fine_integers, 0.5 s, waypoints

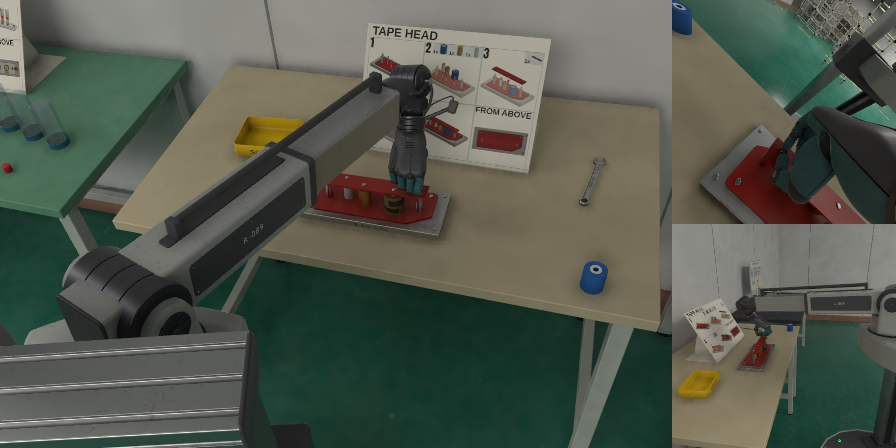R 536 -437 83, 5 -4 -100, -98 17 -5, 0, tips 18 35 103, 19 58 103, 7 36 86, -9 31 78, -18 32 70. Base. Camera -508 -346 1058, 70 6 -71, -1 -100 -10
53621,-43683,8339,-20165,23915,-929,0,1768,3547,10348,1896,5821,10330,659,3592,8585,-902,3145,7787,-1812,3188,6986,0,0,0

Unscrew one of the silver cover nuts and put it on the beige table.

53316,-43733,8347,-28829,12333,8,0,1852,4105,10085,2043,5158,10098,665,3301,7795,-887,2955,7081,-1575,3106,6316,-1,2,0
